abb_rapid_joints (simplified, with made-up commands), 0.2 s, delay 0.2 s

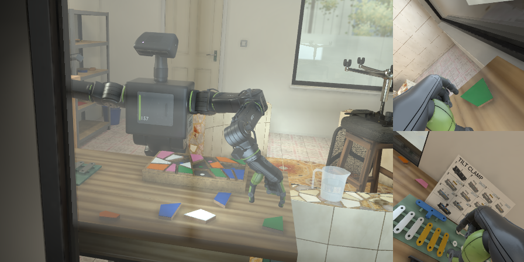R joints 129 84 -83 124 94 -98 42, 351 -348 243, 1 0 -100, 100 -3 1, 24, tips 16 20 125, 15 73 126, 7 44 74, -10 41 66, -22 39 59. L joints 108 43 -122 58 74 -86 98, 587 497 60, -2 1 -100, -9 -100 -1, 48, tips 15 -4 125, 15 -90 125, 6 -44 74, -10 -40 66, -22 -39 60. Torso joints 321. Base. Camera 1626 455 559, -95 -17 -28, -19 98 5
T_ROB_R: MoveAbsJ [128.8,83.5,-82.6,123.7,94.1,-98.0,41.9], v10, fine, tool0;
T_ROB_R: g_MoveTo 23.5;
T_ROB_R: Set_thumb [15.5,19.9,124.5];
T_ROB_R: Set_index [15.2,73.5,125.7];
T_ROB_R: Set_middle [6.6,43.5,74.3];
T_ROB_R: Set_ring [-9.9,40.6,66.1];
T_ROB_R: Set_little [-21.6,38.8,59.4];
T_ROB_L: MoveAbsJ [107.9,43.1,-121.8,58.1,74.1,-86.2,98.4], v10, fine, tool0;
T_ROB_L: g_MoveTo 48.0;
T_ROB_L: Set_thumb [15.3,-3.6,124.6];
T_ROB_L: Set_index [15.2,-89.5,125.2];
T_ROB_L: Set_middle [5.9,-43.7,74.1];
T_ROB_L: Set_ring [-9.8,-40.0,66.0];
T_ROB_L: Set_little [-21.7,-38.7,59.6];
Set_torso [321.1];
Set_base [0.0,0.0,0.0];

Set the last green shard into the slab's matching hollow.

T_ROB_R: MoveAbsJ [129.0,83.4,-82.5,123.7,94.3,-98.2,41.9], v10, fine, tool0;
T_ROB_R: g_MoveTo 23.4;
T_ROB_R: Set_thumb [15.6,19.9,124.5];
T_ROB_R: Set_index [15.1,72.6,125.7];
T_ROB_R: Set_middle [6.6,43.6,74.4];
T_ROB_R: Set_ring [-9.9,40.6,66.2];
T_ROB_R: Set_little [-21.5,38.8,59.9];
T_ROB_L: MoveAbsJ [99.9,37.6,-119.1,41.3,74.8,-77.0,87.7], v400, fine, tool0;
T_ROB_L: g_MoveTo 48.1;
T_ROB_L: Set_thumb [15.2,-3.7,124.7];
T_ROB_L: Set_index [15.2,-89.6,125.2];
T_ROB_L: Set_middle [6.0,-43.8,73.6];
T_ROB_L: Set_ring [-9.9,-39.9,66.0];
T_ROB_L: Set_little [-21.5,-38.7,59.6];
Set_base [-0.1,0.2,0.0];
